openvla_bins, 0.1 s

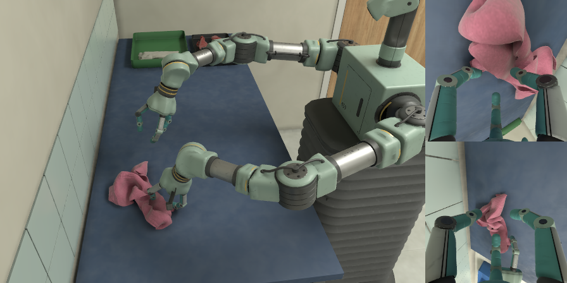R -202 -28 1236, -39 82 43, 91 42 2, 58, tips 0 -37 147, 32 18 147, -32 18 146. L -148 167 1172, -40 51 76, -87 5 -49, 58, tips 0 37 147, 32 -18 146, -32 -19 147. Base. Camera 874, 0 -80 -61

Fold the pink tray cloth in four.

128 128 128 128 128 128 104 128 128 128 128 128 128 128 128 128 128 128 128 128 128 128 110 128 128 128 128 128 128 128 128 128 128 128 128
